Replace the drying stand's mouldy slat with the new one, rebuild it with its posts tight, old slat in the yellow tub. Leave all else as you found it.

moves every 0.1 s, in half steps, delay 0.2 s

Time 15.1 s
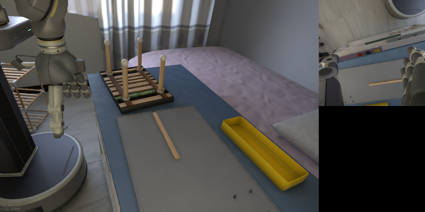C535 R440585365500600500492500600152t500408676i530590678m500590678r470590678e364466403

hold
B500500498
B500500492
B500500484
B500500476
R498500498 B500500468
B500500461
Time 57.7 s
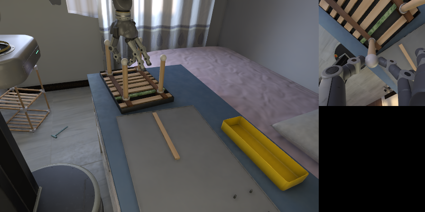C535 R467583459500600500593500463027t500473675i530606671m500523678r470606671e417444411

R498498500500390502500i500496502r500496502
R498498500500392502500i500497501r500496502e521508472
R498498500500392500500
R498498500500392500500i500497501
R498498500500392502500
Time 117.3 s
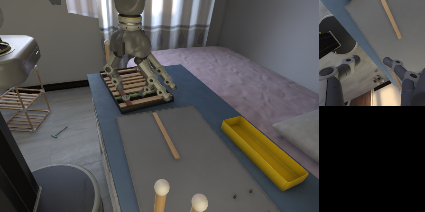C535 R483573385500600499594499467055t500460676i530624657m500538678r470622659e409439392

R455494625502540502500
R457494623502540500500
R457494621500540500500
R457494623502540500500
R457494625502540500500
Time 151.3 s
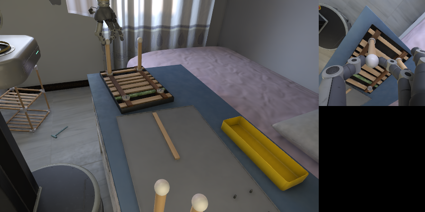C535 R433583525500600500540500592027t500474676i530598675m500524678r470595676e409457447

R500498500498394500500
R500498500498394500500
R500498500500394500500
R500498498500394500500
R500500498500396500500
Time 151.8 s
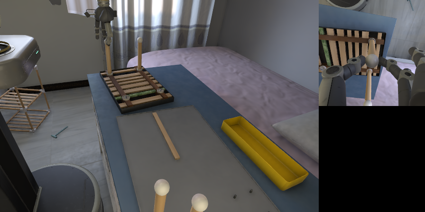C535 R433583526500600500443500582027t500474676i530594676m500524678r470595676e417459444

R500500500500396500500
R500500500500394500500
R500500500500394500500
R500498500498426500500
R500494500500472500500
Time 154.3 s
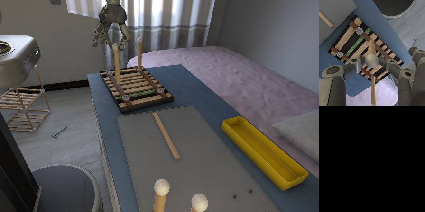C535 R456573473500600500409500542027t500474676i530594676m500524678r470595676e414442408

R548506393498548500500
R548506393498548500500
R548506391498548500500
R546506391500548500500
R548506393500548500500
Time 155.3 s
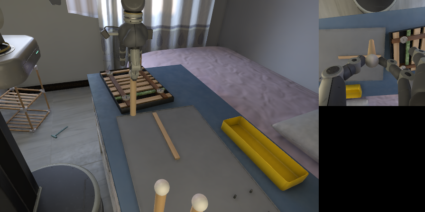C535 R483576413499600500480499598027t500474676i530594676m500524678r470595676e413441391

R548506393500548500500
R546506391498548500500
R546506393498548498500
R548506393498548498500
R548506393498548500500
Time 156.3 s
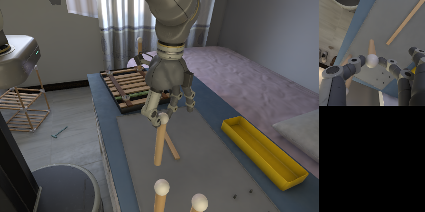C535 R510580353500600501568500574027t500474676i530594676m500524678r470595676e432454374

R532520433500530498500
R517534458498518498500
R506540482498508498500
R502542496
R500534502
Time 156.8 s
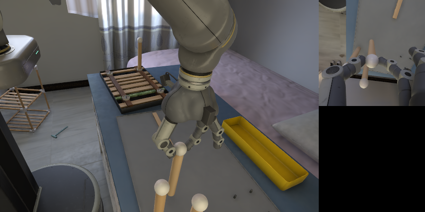C535 R519584332499600501588500548027t500474676i530594676m500524678r470595676e442466366

R500522502
R500508502
hold
hold
Rt500506498m500491497
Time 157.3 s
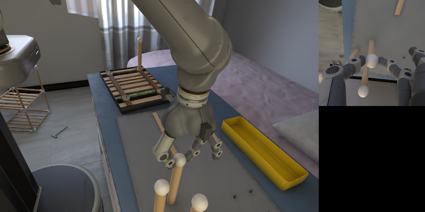C535 R520593331500600500589500547027t500474676i530594676m500524678r470595676e444469364

Rt500501500m500499500
R500500500t500498500m500501500
Rt500497500m500502500
Rt500496500m500503500
Rt500492500i500509496m500508500r500508496
Rt500491500i500519490m500508500r500517491
Ri500517490r500522486
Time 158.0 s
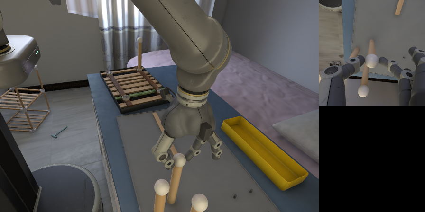C535 R520593331500600500588500547035t500470676i530594676m500528678r470595676e444469364

Rt500497500i500516489
R500498500t500497500i500512491m500503500r500513490
R500492500t500497500i500511492m500504500
R500484500t500497500i500506496r500505496
R500468500i500503497r500503498
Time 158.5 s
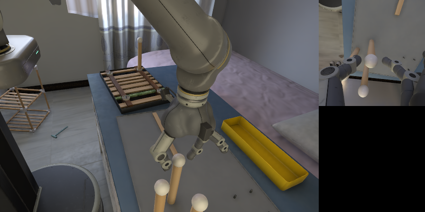C535 R520592331500600500588500547051t500462676i530619661m500536678r470621660e444469364

R500452502i500501499
R496438516500506500500
R493434536500512500500
R486452568500524502500i500505496r500502498
R480476598500536502500
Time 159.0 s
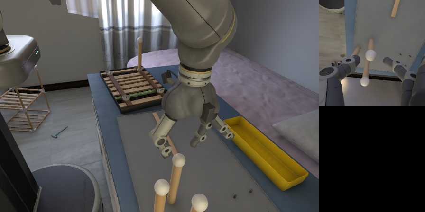C535 R519580333501600500590499544055t500460676i530621660m500538678r470623659e441464367

R477490618500544500500i500502498
R477492626500546500500
R475494625500546502500
R475494625502546502500
R475494627502548500500
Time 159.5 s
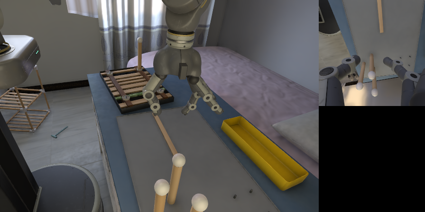C535 R514574362501600500600499508055t500460676i530625657m500538678r470623659e433453383

R475494627500548500500
R475494625500548502500
R475494627502548502500
R477492626500546500500
R475494627500546500500
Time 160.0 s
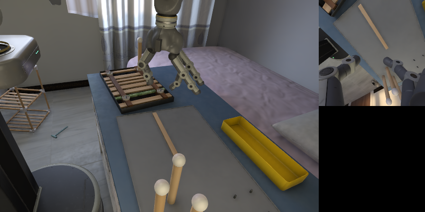C535 R507573394500600500594500467055t500460676i530625657m500538678r470623659e426448400

R475494627502548500500
R475494625502548500500
R475494625500546500500
R475494627500546500500
R475494627502548500500
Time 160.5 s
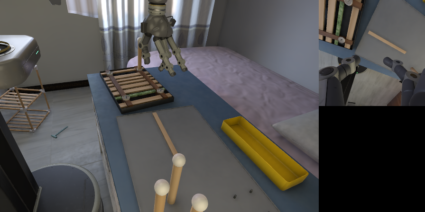C535 R500571432500600500567500426055t500460676i530625657m500538678r470623659e420447414

R477494628502548500500
R475494625500548500500
R475494625500546500500
R475494627502546500500
R477494626502548500500
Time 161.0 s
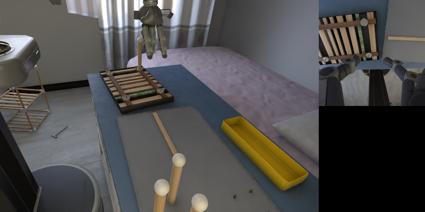C535 R494570464500600499531499405055t500460676i530625657m500538678r470623659e416450430

R477494626502548500500
R475494627500546500500
R475494625500546498500
R475494625502548498500
R475494625502548500500
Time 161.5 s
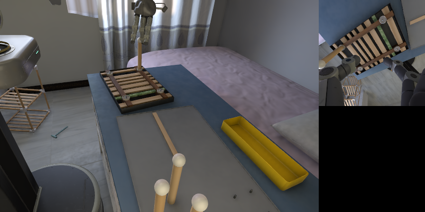C535 R487568499499600499486499401055t500460676i530625657m500538678r470623659e413460448

R477494624502546500500
R479496620502544498500
R478498612502540498500
R482516588502532500500
R491536560502522500500
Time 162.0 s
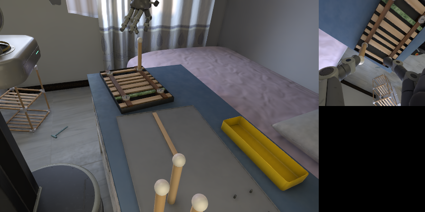C535 R479566537500600499441499419055t500460676i530625657m500539678r470623659e411478466

R499540530502512500500
R502532510
R502518500
R502506498502500500500
hold
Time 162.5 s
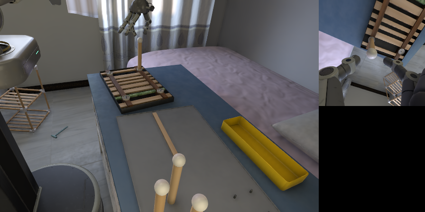C535 R477574549500600499430499429055t500460676i530625657m500539678r470623659e414494474

hold
R500514500t500504500m500496500r500502498
R498528500t500505500m500495500
R498538500t500505500m500495500
R500536498t500506500m500495500
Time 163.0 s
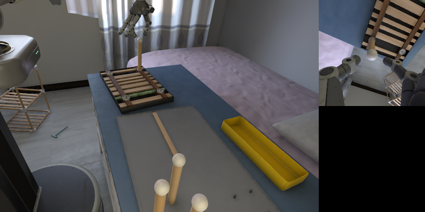C535 R477577548500600500430500429052t500461676i530625657m500537678r470623659e414494474

R500528498t500506500m500495500
R500516500t500506500m500495500
R500506500t500506500m500495500
Rt500506500m500495500
Rt500506500m500495500
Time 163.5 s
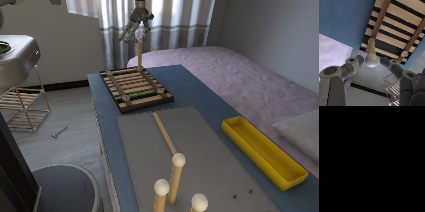C535 R477584548500600500430500429038t500469676i530625657m500530678r470622659e414496475

Rt500501500m500495500
Rt500502499m500498499
R500500498500498500500t500511496i500497503m500485494r500501499
R500500500500486500500t500521492i500493506m500472488r500497502
R500500500500466500500t500527489i500493506m500463482r500493505
R500498500500436500500i500492506r500493506
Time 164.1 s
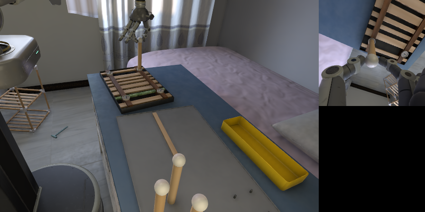C535 R477584548500600500430500429029t500472676i530625657m500525678r470622659e414496475

R500498498500410500500i500492506r500495503
R500498498500398500500i500492506r500497502
R500498498500396500500i500492505r500496502
R500498500500396500500i500492505r500493504
R500498500500398500500i500493504
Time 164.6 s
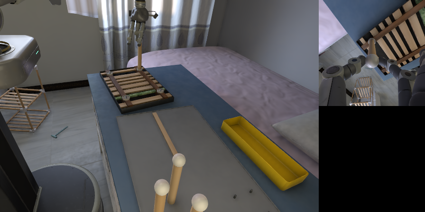C535 R477584549500600500489500401026t500475675i530612667m500524677r470610669e416495473

R500498500500398500500i500493504r500493504
R500498500500396500500
R500498500500396500500i500495502r500495502
R500498500500398500500
R500498500500398502500i500496501r500497501
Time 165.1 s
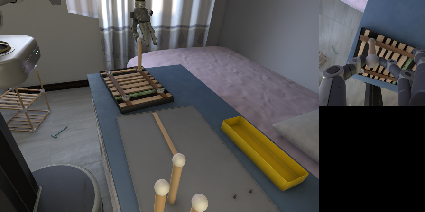C535 R477584548500600500577499436026t500475675i530601674m500524677r470601674e420494471

R500498500500396502500i500496502r500496501
R500498500500396500500
R500498502500398500500
R500498502500398500500
R500498502500398500500
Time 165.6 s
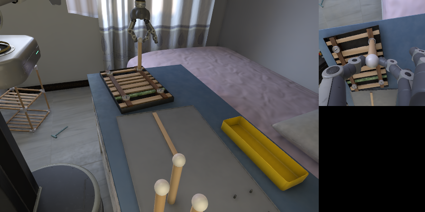C535 R477584548500600500598500520026t500475675i530596676m500524677r470595676e424493468

R498498502500402500500
R498498502500402502500
R498498502500402502500
R498496500500402500500
R498498500500402500500
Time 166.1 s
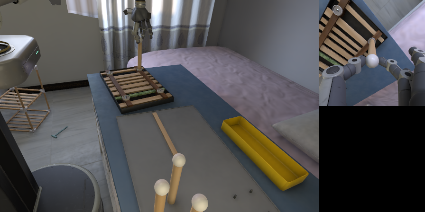C535 R477584548500600500530500595026t500475675i530594677m500524677r470594676e427494466

R498498502500402500500
R498496500500402500500e516504492
R498498500500400500500
R498498500500402500500
R496498500498400500500e516510492
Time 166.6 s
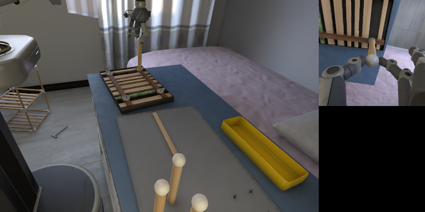C535 R478584548500600500440500580026t500475675i530594677m500524677r470594676e430494464

R496498500498396500500e528518485
R498498500500410502500e532522479
R498496498500452500500
hold
R498498500500500500500
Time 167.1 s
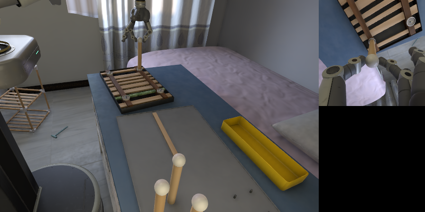C535 R477584549500600500400500499026t500475675i530594677m500524677r470594676e437498460

hold
hold
R498498498500500500500t500515494m500477491
Rt500503499m500496499
Rt500499500m500501500
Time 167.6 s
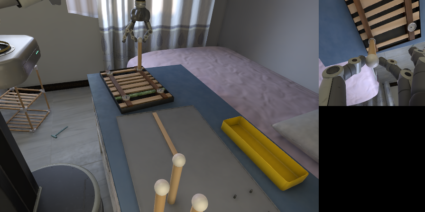C535 R477584549500600500400500493025t500475675i530594677m500524677r470594676e437498460

R498498500500508500500t500498500m500502500
R498500500500546500500t500497500m500503500e482490512
R498500498500586500500t500496500i500506497m500505500r500506498e463478525
R500498498500600500500t500495500i500517491r500518491e461480525
R502496500500600500500i500523486r500520489
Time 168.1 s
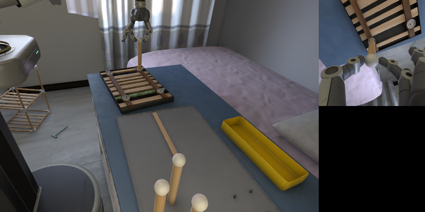C535 R477584549500600500400500500031t500471676i530594677m500526678r470594676e436497461

R502498498500600500500i500516490r500518488
R502500498500602500500i500513490r500513490
R498500500500600500500i500508493r500509492
R500500500500600500500i500506495r500506495
R500500500500600500500t500501500i500504497
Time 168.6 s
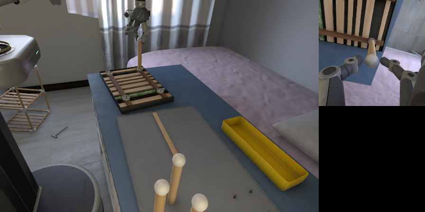C535 R477584548500600500451500587041t500466676i530618663m500530678r470618662e429494465

R500500498500600500500
R500498498500600500500
R500498500500600500500
R500500500500600500500
R500502498500600500500
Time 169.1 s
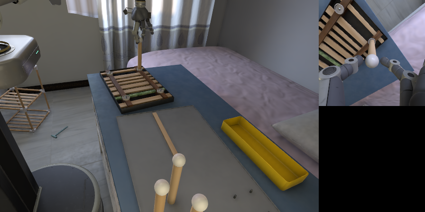C535 R477584548500600500535500594040t500467676i530624657m500531678r470624657e426493467

R500500500500600500500i500501499
R500498500500600498500
R500500500500600500500
R500500500500600500500
R500500498500600500500i500502498
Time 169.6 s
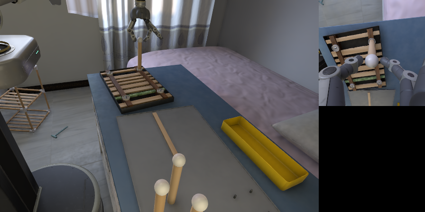C535 R477584548500600500597500525040t500467676i530624658m500531678r470624657e422494469

R498500500500600500500
R500498500500600500500
R500500500500598500500
R502500498500600498500
R500500498500602498500
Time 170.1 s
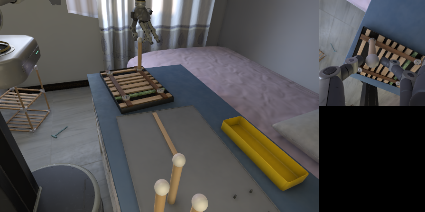C535 R477584549500600500569500427040t500467676i530623659m500531678r470624657e419494472

R500498500500604500500
R500500500500606500500
R500500500500598500500
R500500500500560500500
hold
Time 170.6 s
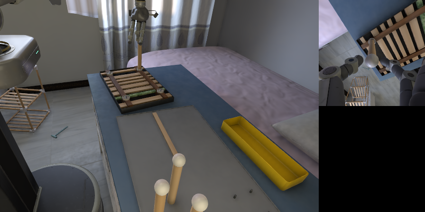C535 R477584548500600500476500403040t500467676i530623659m500531678r470624657e415496474

hold
R500500498
hold
Rt500504500i500502498m500496500
Rt500505500
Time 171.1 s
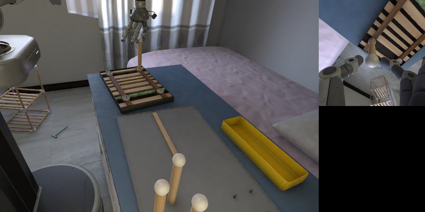C535 R477584548500600500452500412040t500467676i530623659m500531678r470624657e414496475

Rt500505500m500496500
Rt500505500m500496500
Rt500505500m500496500
Rt500501500m500496500
R498500498500494500500t500504498i500502498m500495498r500499501
R498500498500458500500t500508497i500498501m500488496r500494505
